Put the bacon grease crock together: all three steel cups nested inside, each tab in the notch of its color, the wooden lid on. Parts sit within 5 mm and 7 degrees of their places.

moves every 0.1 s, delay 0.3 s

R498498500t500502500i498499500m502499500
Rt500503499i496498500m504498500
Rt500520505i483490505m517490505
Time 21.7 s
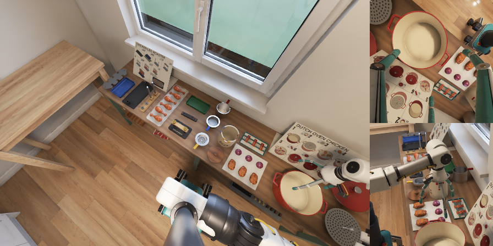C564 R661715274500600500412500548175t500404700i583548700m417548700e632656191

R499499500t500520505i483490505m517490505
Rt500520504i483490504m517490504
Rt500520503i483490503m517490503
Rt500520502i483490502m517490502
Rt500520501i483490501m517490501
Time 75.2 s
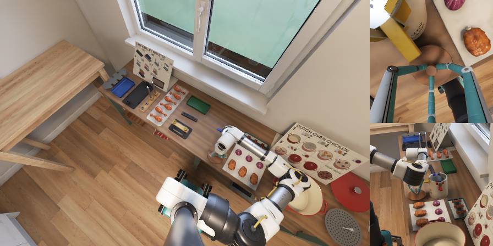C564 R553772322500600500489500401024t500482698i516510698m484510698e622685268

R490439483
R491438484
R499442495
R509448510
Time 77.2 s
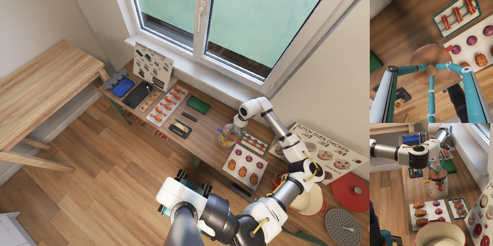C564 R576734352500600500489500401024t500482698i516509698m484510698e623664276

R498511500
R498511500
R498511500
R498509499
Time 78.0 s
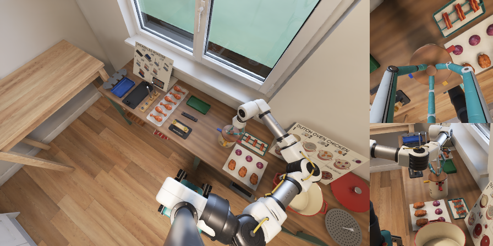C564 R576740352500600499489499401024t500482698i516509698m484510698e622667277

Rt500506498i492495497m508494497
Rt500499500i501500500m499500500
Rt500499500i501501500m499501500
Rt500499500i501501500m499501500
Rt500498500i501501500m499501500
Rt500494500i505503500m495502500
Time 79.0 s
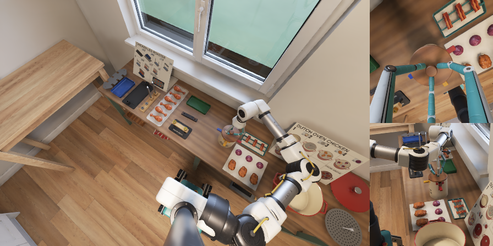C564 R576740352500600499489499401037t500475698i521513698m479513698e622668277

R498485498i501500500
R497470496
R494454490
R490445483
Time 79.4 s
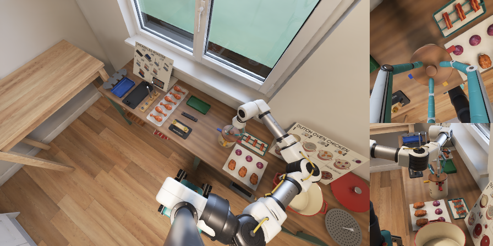C564 R576740352500600499489499401051t500468699i527516699m473516699e622667277

R489448480
R490459480
R493476487
R496488494
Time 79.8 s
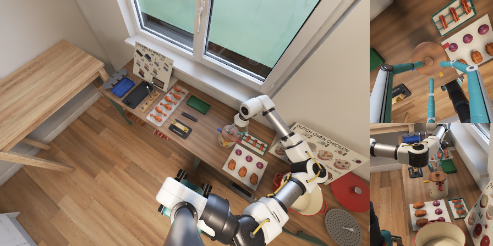C564 R574724348500600500489500401051t500468699i528516699m473516699e624662276

hold
hold
R498499499
hold
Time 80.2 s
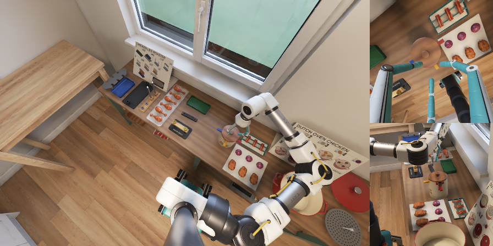C564 R573716344500600500489500401051t500468699i528516699m473516699e625657275

hold
hold
hold
hold
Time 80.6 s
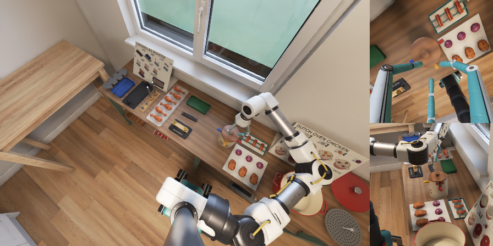C564 R573716344500600499489499401051t500468699i528516699m473516699e625657275

hold
hold
hold
hold
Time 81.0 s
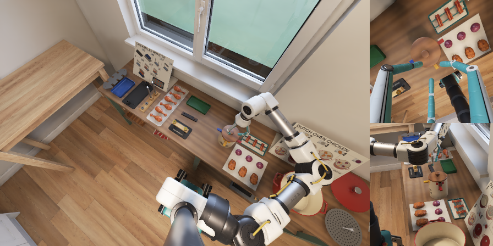C564 R573716344500600499489499401051t500468699i528516699m473516699e625657275

done
